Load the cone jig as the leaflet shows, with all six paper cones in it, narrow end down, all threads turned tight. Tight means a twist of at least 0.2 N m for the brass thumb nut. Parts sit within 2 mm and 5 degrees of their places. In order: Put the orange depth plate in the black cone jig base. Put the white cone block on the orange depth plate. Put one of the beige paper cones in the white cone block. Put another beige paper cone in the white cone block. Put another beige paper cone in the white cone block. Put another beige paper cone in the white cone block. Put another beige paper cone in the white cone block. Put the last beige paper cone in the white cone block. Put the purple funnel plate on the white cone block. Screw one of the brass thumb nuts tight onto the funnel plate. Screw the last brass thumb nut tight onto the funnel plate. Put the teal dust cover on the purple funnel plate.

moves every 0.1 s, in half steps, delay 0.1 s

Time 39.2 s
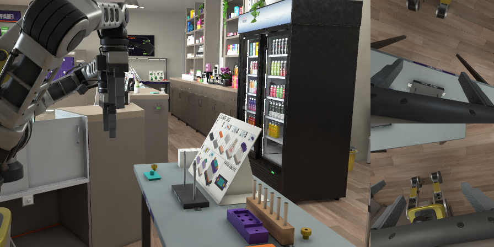C509 R454525476500600500535500406110e443483406 L437554530500600500465500594110e403511592

hold
B500500504
B500500516
B500500532
R500500502 B500500547
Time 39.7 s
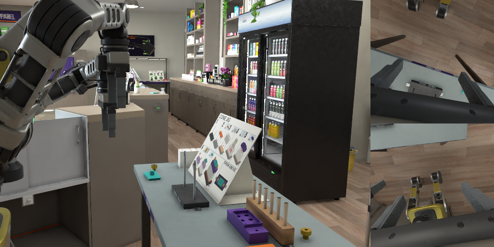C509 R454525478500600500537500407110e444483407 L436554532500600500462500592110e401511593

L498500502 B500500558
R500500502 L498500502 B500500566
B500500570
B500500570
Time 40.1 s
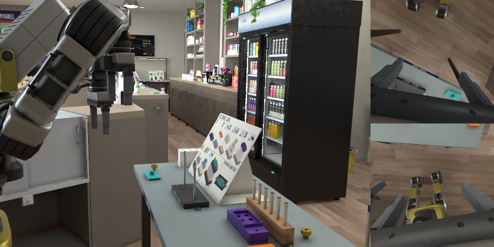C509 R453525494500600500553500415110e455483421 L425554544500600500446500584110e382511597

B500500567
B500500560
B500500549
B500500535
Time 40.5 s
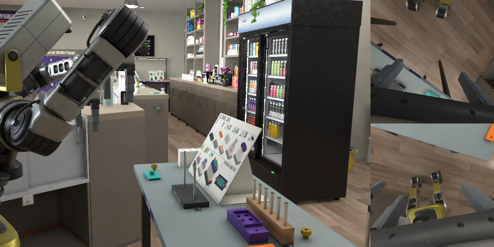C509 R448525510500600500569500427110e465482439 L412554553500600500431500572110e358511597

B500500519
L502500498 B502500504
R500500498 B511500491
B523500479
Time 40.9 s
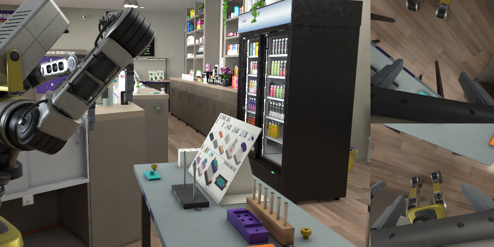C509 R447525514500600500572500431110e468482446 L409554555500600500428500569110e350511596

B536499468
R506502502 L506502502 B547498459
B555497452
B560497447
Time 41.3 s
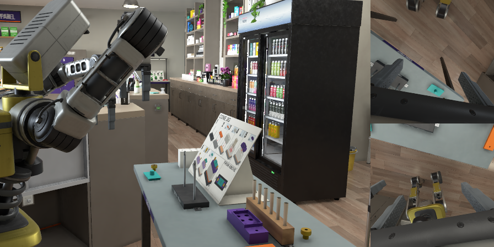C509 R462525517500600500564500424110e475483447 L429554562500600500435500576110e371511607

B563497444
B563497444
B561497446
R500500498 B555497451
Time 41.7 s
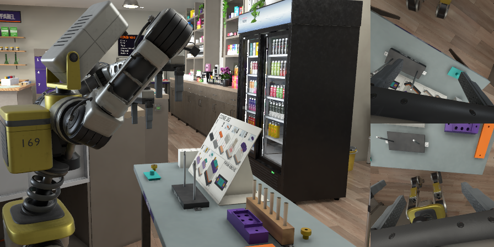C509 R488525519500600500551500414110e488483448 L462554569500600500449500586110e412511623

B547498459
B536499468
B524499478
B511500489
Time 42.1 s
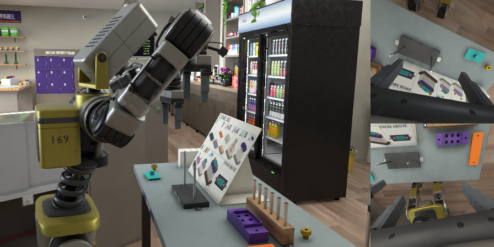C509 R506525518500600500540500409110e499483447 L486554571499600500459500591110e445511630

R496498500 L496498500
hold
hold
hold
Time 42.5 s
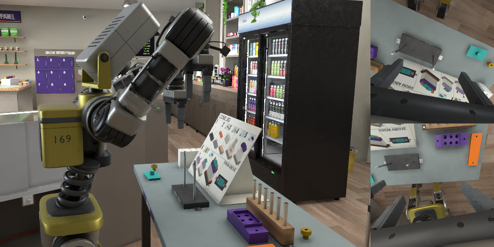C509 R506525518500600500539500408110e500483447 L487554571500600500460500592110e450511631

hold
hold
R505514490 L493504520
R509534478500502500500 L486508541
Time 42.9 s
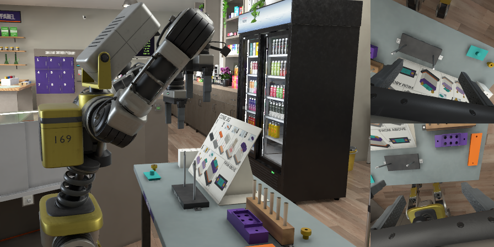C509 R507525518500600500539500408110e500483447 L487554571500600500460500592110e450511631

R516556463500504500500 L476512567
R521570451500504500500e509540448 L471514585
R523578445500504500500e507546444 L469518592
R523582443500504500464e505552444 L467518594
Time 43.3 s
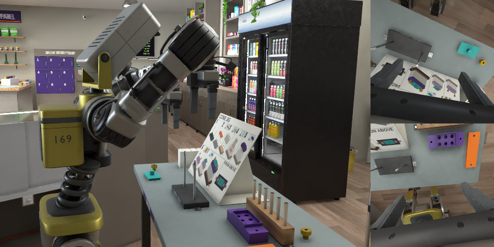C509 R511538509500600500537500407110e502489439 L482557587500600500460500592110e439516639

R523584443500506500500e505558444 L467518594
R523582443e501560446 L466516596
R523582443500504500500e501570448 L466516596
R523584443500504500500e499580448 L466518596
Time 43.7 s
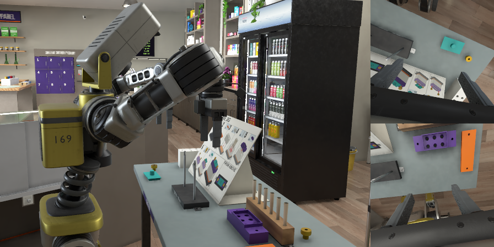C509 R516556496500600500534500406074e503501427 L475560607500600499460501592110e419524646

R525584443498506500500e493578450 L469518594
R525582443498506500500e487578455 L469516592
R523582443e478578457 L469516588
R523582443500504498500e470574460 L472514579
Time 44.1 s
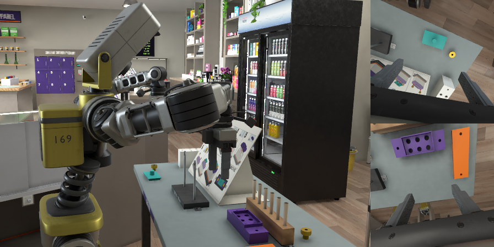C509 R521574484500600500530500405074e501519416 L468564627500600499460501592110e403530647

R525582443500506498500 L481510557
R525582443500506500500 L488506537
R525584441500506500500 L495504518
R523582443
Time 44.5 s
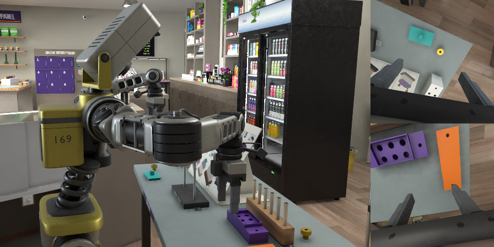C509 R526593472500600500527501404074e494532408 L464566639500600499460501592110e395532646

R521574449498504500500 L500500500
R518562457498504500500
R514544469
R509526480500502498500
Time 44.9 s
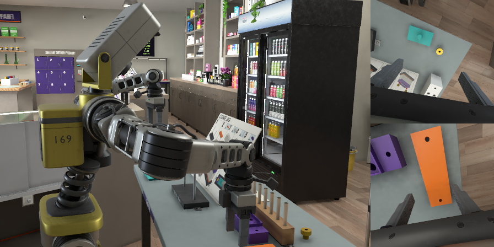C509 R531609461499600500524500403074e488538405 L464566639500600500460500592110e395532646

R505512490
hold
R500500500
hold
R500502500
R500518500
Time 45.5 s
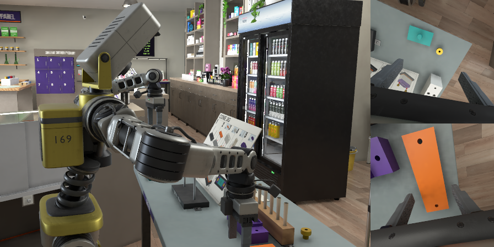C509 R531610459500600500523500403074e488539404 L464566639500600500460500592110e395532646

R500534500
R500536500
R500530500
R502516502
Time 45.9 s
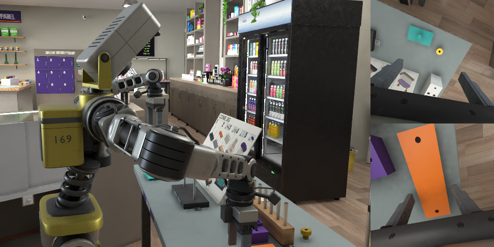C509 R531616459500600500524500403074e489538405 L464566639500600500460500592110e395532646

R500506500
R500500500
hold
R500500500500500500460
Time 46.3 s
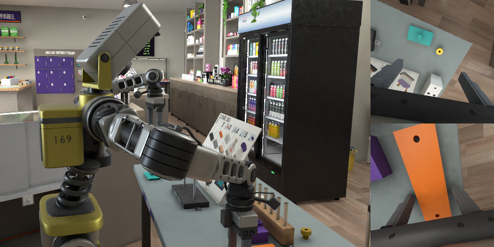C509 R532618459500600500524500403074e490538406 L464566639500600500460500592110e395532646

R500500500500500500460
R500500500500500500460
R500500500500500500490
R500494500500500500490
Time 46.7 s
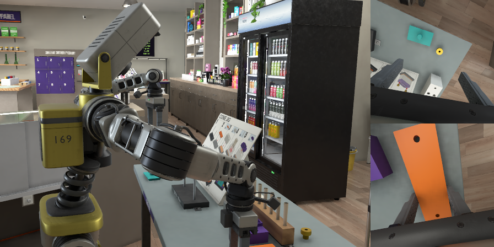C509 R532618459500600500524500403055e490538406 L464566639500600500460500592110e395532646

R500470502500500500490
R497442510500504500500
R490430535500514500500
R482434565500526500500
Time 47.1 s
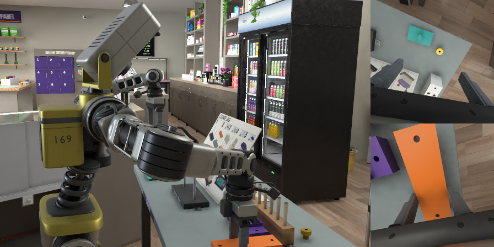C509 R531610461500600500521500402055e489538405 L464566639500600500460500592110e395532646

R477444583500534500500
R475452589500536500500e562474542
R475456589500536500500
R473456591500538502500
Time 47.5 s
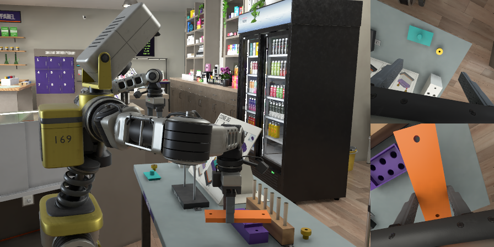C509 R526598479500600499496499400055e499533411 L464566639500600500460500592110e395533646

R475454591502538500500
R475454591502538500500
R475454589500538500500e552452577
R475454589500538500500e545450585
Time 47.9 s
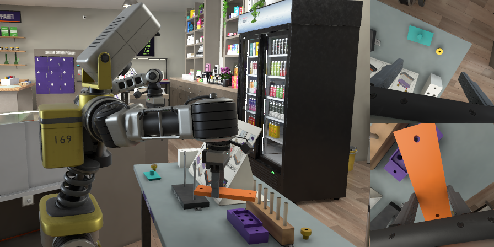C509 R520588498500600500468500405055e512526425 L464566639500600500460500592110e395533646

R475454591500538500500e539456586
R475454591502538500500e529454590
R475454589502538500500e521456591
R475454589500536498500e515460591
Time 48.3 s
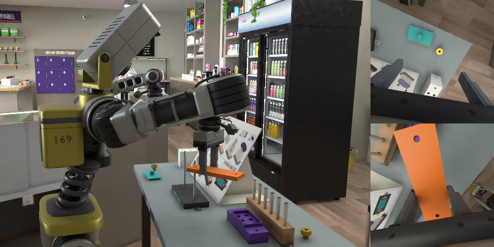C509 R515579518500600500443500418055e521515444 L464566639500600500460500592110e395532646

R475454591500536498500e507460593
R475454591502538500500e497460592
R475454589502538500500
R475454589500536500500
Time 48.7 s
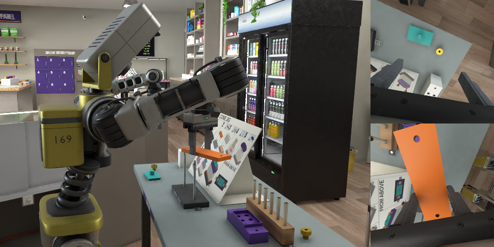C509 R509569538500600500422500437055e522506465 L464566639500600500460500592110e395533646

R475456589500536500500
R475458591500538500500
R475470589502538498500
R475492583502534498500
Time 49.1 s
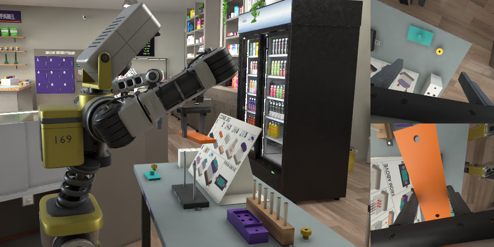C509 R503560557499600499408499461055e518500484 L464566639500600500460500592110e395533646

R483538559500524500500e483506561
R492576532500512500500
R499578510
R500560500
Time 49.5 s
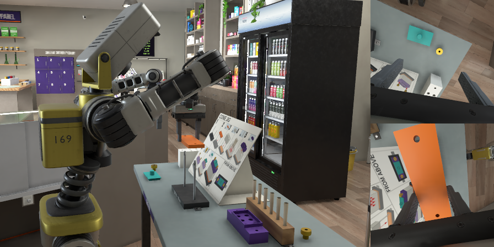C509 R500569568500600499403500476055e514501498 L464566639500600500460500592110e395532646

R500532498
R500510498500500500500
hold
hold
R500512500
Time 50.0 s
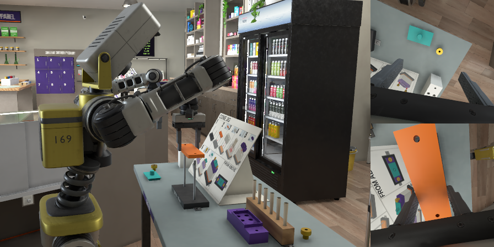C509 R500575568500600500403500476055e516505499 L464566639500600500460500592110e395532646

R500526502
R500534502
R500538500
R500558500
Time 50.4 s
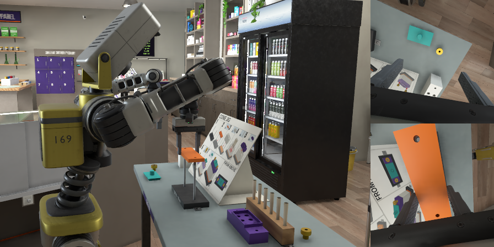C509 R500580568500600499403500476055e516507500 L464566639500600500460500592110e395532646

R500578500500500500500
R500590500
R500590500
R502582498
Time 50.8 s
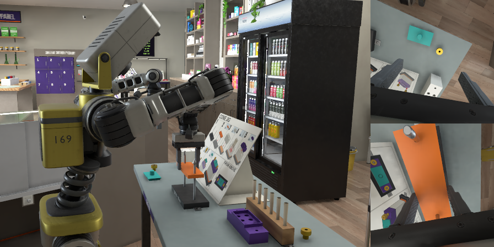C509 R500596568500600500403499476055e518515503 L464566639500600500460500592110e395532646

R502570498e499532518
R502552500
R500536500
R500516500
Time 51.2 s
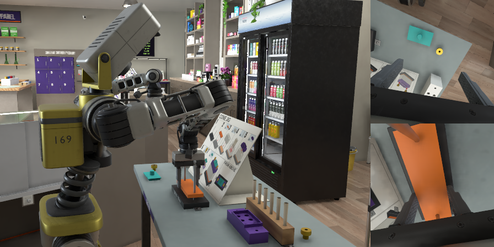C509 R500611568499600500403499476055e518522507 L464566639500600500460500592110e395533646

hold
hold
R500502500500500500517 L517510511500502500500
R500498500 L537520522500504500500
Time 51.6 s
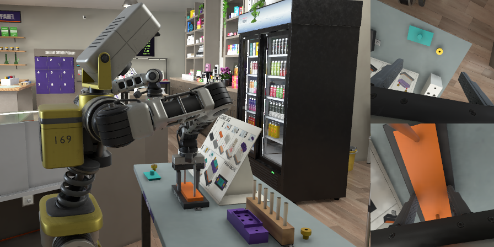C509 R500613568500600500403500476055e518523507 L464566639500600500460500592110e395533646

R500470500 L556532535500508500500
R500436500 L570538544500510500500
R500410498 L575542546500510500500
R502398496 L577544548502510498464
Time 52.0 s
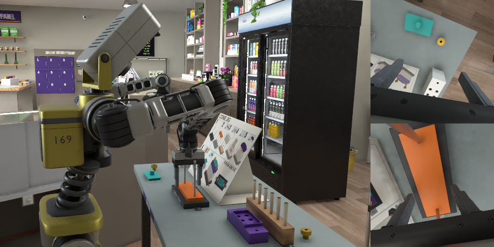C509 R500607568500600500403500476072e518520506 L475572646500600499465500594110e404532647

R509394480 L577544548502510498500e572502498
R518402463 L577544548502510498500e578502494
R529422440 L579542549502510498500e583506489
R541446420 L577544548500510498500e585510483
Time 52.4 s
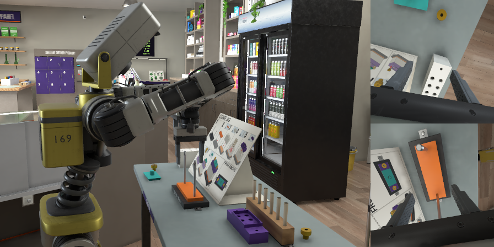C509 R502584564500600500403500476072e519508497 L491582656500600500472500596074e420533647

R545466406 L574540546502510500500e586508475
R548478401 L566536540502508500500
R550484399 L550526531502506498500
R550484401e498502396 L533518520
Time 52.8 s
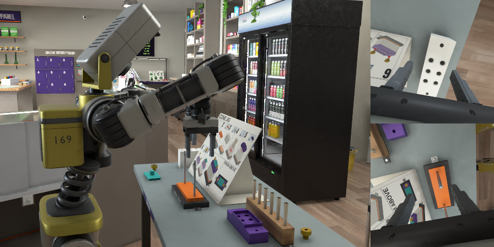C509 R511576545500600501403500476072e521504475 L507591666499600500478500598074e439535642

R548484401e490504397 L517508511500502498500
R548484401e484512399
R550486401e477518403
R550484401e473522408
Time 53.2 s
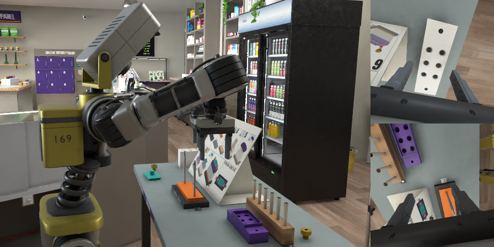C509 R522572523500600501403500476072e520506452 L511593669500600499480501598074e446536639

R550484401e469526414
R550484403e466528422
R547484407e466528432
R543486414e469526444
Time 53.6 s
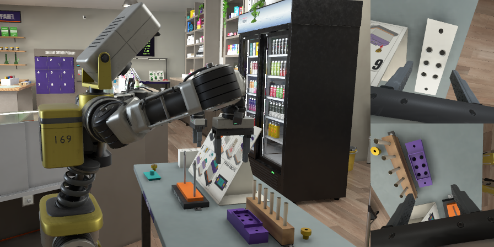C509 R533569502500600501403500476072e513511432 L511593669500600500480500598074e446537639

R532490436e476516463
R522494459e485512477
R511496481e495508490
R504500494e498502496
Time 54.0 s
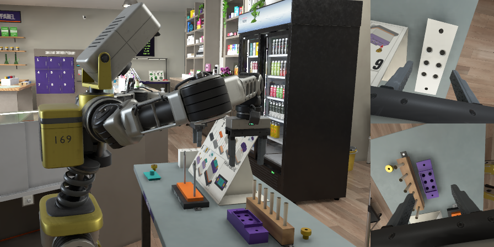C509 R540566488500600500403500476072e508516423 L511593669500600500480500598074e446537639

hold
hold
L500520500
L500540500
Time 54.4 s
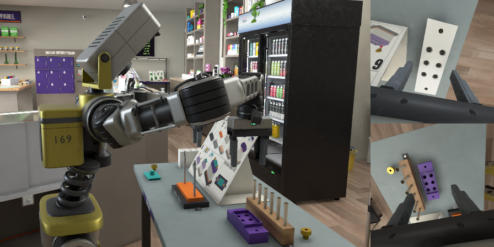C509 R541566487500600500403500476072e507516423 L511593669500600500480500598074e446536639

R500500500 L498550500
L498546500
L500538500
L500528500
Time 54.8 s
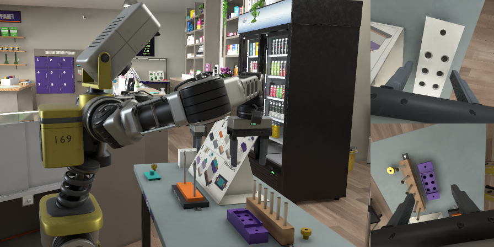C509 R541566487500600500403500476072e507516423 L511602669500600500480500598074e446541639

L500514500
hold
hold
L500500500502500500460
